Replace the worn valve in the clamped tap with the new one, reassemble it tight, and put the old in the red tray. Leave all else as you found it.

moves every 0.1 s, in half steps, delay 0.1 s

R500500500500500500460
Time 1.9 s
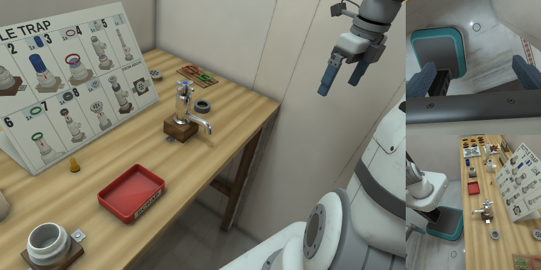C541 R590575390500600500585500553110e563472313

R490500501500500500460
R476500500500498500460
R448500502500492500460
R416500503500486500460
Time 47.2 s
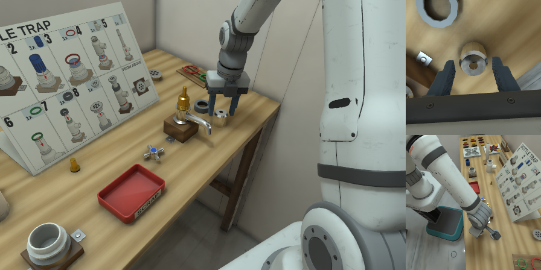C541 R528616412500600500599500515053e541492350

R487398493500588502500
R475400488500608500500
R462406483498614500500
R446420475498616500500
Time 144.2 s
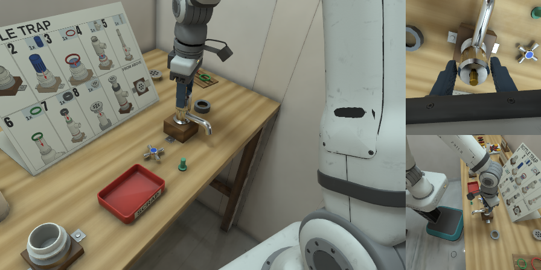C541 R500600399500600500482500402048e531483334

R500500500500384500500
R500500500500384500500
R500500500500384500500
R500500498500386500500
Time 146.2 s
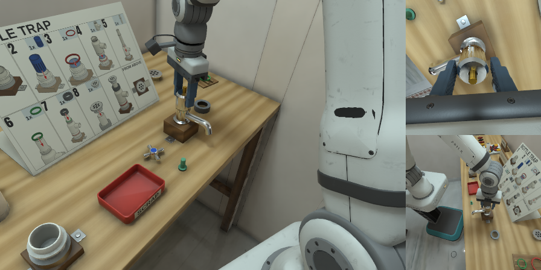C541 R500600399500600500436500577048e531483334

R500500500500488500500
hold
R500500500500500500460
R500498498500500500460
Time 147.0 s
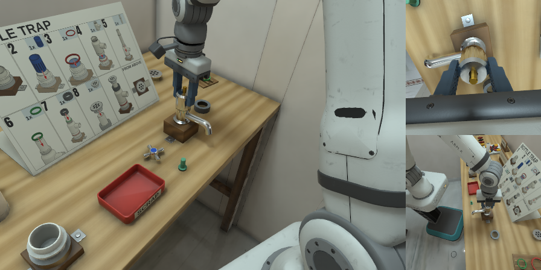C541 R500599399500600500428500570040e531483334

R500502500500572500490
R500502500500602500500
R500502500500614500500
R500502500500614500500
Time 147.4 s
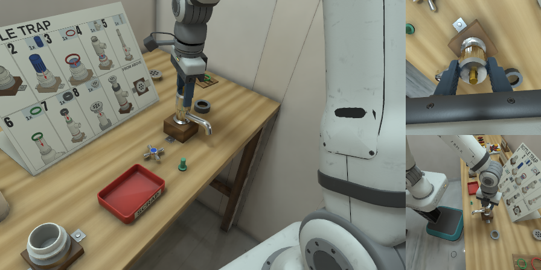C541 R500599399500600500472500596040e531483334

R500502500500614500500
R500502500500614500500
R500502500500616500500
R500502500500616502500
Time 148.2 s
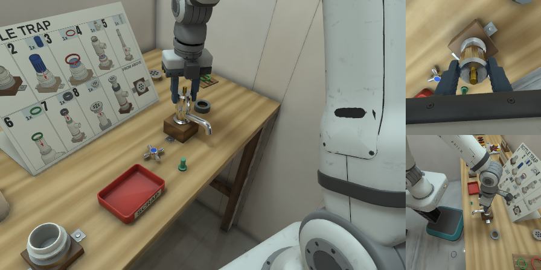C541 R500600399501600500597499525040e531483334

R500502500500614502500
R500502500500616502500
R500502500500616502500
R500502500500614502500
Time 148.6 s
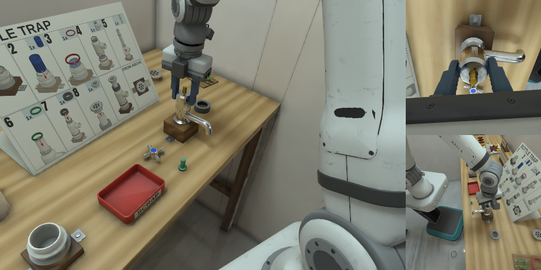C541 R500600399501600500585500447040e531483334

R500502500500614502500
R500502500500606502500
R500502500500594502500
R500502500500578502500
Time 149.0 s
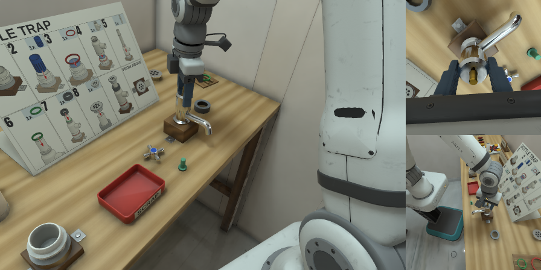C541 R500600399501600500525500403040e531483334

R500502500500564502500
R500502500500552502500
R500502500500544500500
R500502500500534500500
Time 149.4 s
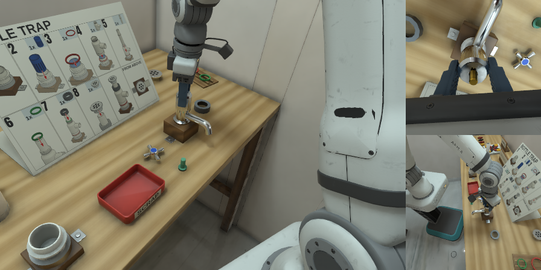C541 R500600399500600500483500401040e531483334

R502502500500526500500
R502502500500518500500
hold
hold
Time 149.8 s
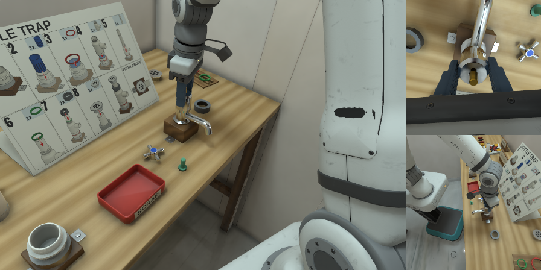C541 R500600399500600500468500405040e531483334

R500502500500504500514
hold
hold
hold
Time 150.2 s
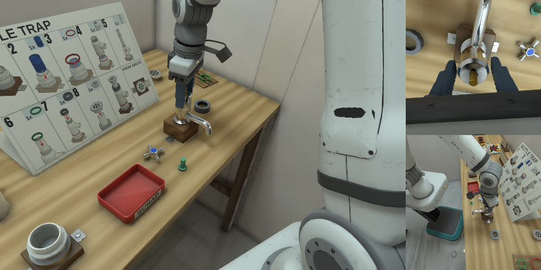C541 R500600399500600500467500406053e531483334

R500498500
R500488500
R500470500
R500446498500488500500
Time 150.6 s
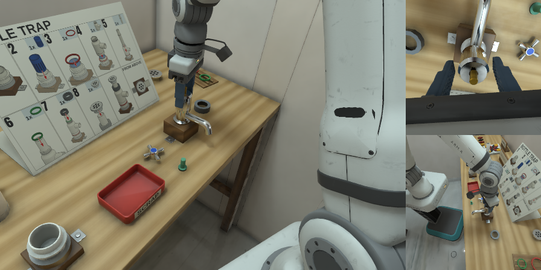C541 R500599399500600500467500406054e531483334

R498424496500472500500
R486430477500444500500
R467452447500414500500
R449492416500392500500
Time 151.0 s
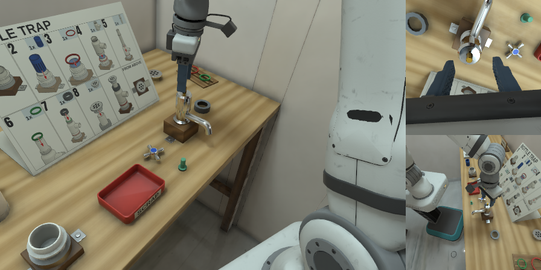C541 R498586396500600500493500400054e534479327

R440526403500384500500
R444566408500382500500
R454596426500382500500
R470612450500390500500
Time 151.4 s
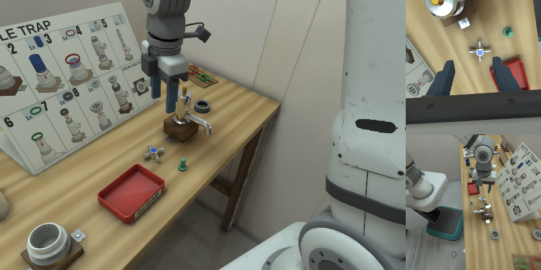C541 R487593378500600501568500427054e531477319

R484612473498402500500
R493590489498430500500
R497558494500462500500
R500528498500484502500
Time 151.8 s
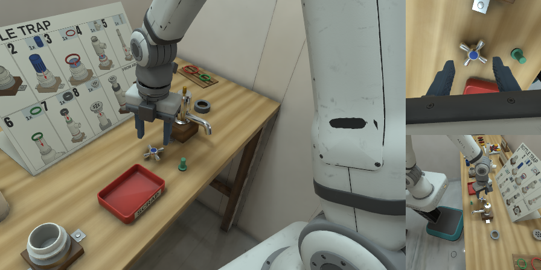C541 R484614372501600500598499478054e521483326

hold
R502502502500500500500
hold
hold
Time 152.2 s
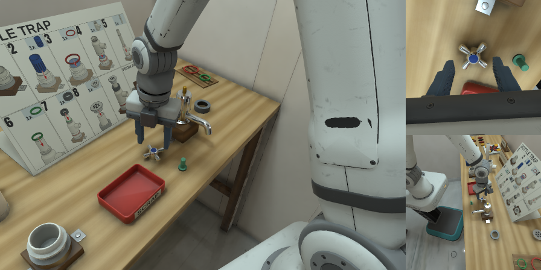C541 R484616372500600500598500482054e520484328

R500500500500500500497
R500510500500500500497
R498520498500498500500
R500536498
R500544500
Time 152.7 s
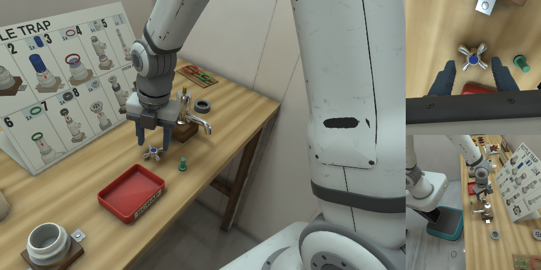C541 R484618372500600500598500482051e519485329

R500538500
R500524500
R500510500
hold
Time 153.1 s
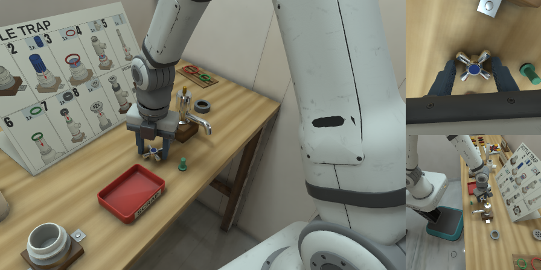C541 R484625372500600500598500483051e516489333

hold
hold
R500502500500500500460
R500502500500500500460
R500502500500500500460
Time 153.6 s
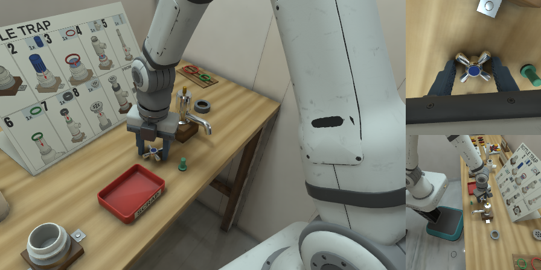C541 R484626372500600500598500483051e515489333

hold
R500500500500500500460
R500496500500500500465
R500482500
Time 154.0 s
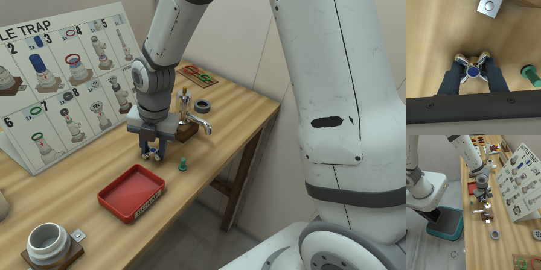C541 R484626372500600500598500483034e515489334

R500460500500494500500
R502422500500470500500
R502388504500442500500
R507368511500414500500
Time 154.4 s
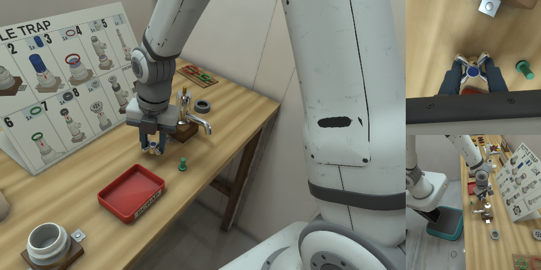C541 R484618372500600500600500490032e519485329

R512364519500394500500
R523370536500382500500
R535382555500380500500
R549416580500382500500
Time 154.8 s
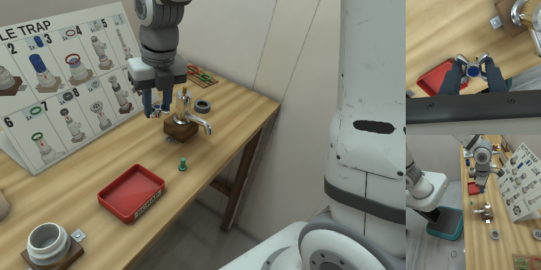C541 R486591376500600500583500556032e531476318

R558452595502386500500
R556498590502392498500
R544530573502402498500
R524544542502430498500
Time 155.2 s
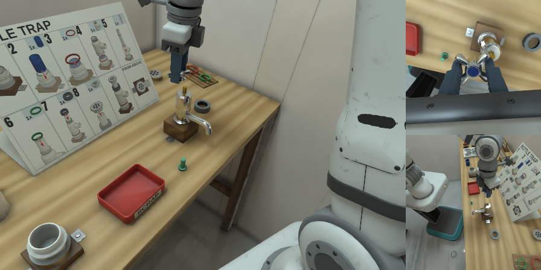C541 R497580393499600500518501598032e535477322

R509536517502462500500
R502518502
R500506498500496500500
hold
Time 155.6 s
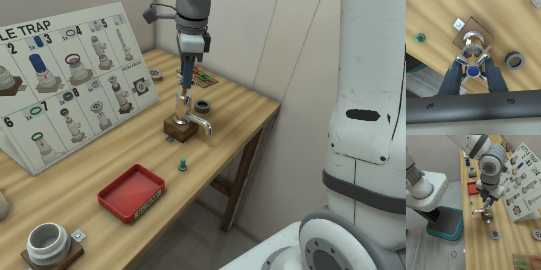C541 R500587399500600500485500599032e534479328

hold
hold
hold
R500506500
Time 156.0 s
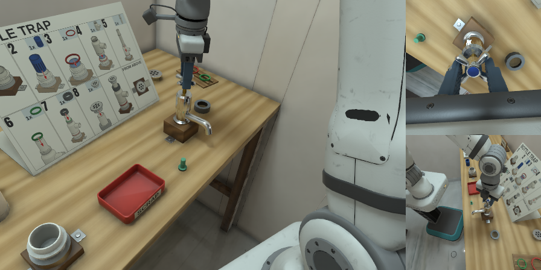C541 R500587399500600500484500599032e534479328

R500514500
R500522500
R500522500
R500524500
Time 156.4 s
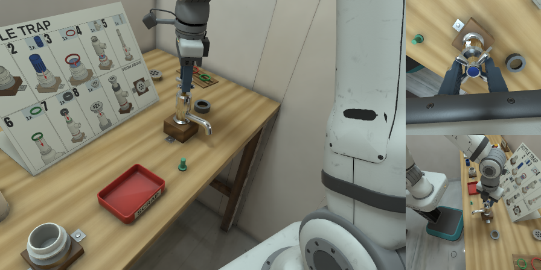C541 R500589399500600500484500599032e534480329

R500528500
R500534500500500500500
R500538500
R500532500
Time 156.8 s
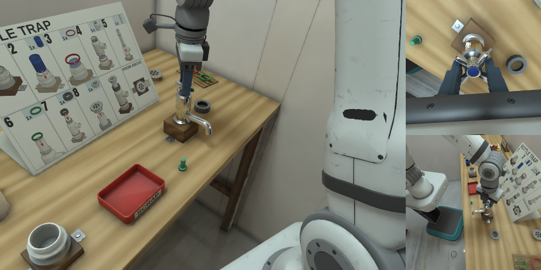C541 R500592399500600501484499599032e533481330

hold
hold
R500520500
R500510500
R500504500
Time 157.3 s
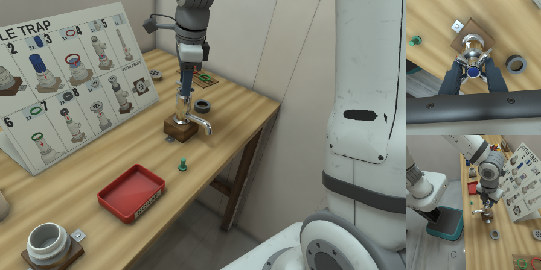C541 R500592399500600501484499599032e533481330

R500498500
R500496500
hold
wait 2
R500500500
